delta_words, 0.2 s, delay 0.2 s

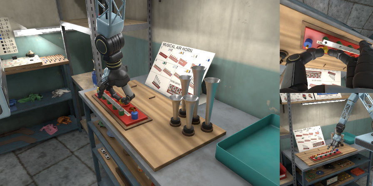R -103 411 819, 5 97 22, -78 -10 62, 8, tips 0 -18 158, 30 108 170, 0 13 161, -30 112 167. Base. Camera 523, -2 42 91, 100 4 0

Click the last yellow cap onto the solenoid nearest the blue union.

R left 5 down 12 away 4 tipaway 0 close 8t500512493i500496501m500481488r500492505 B500500500
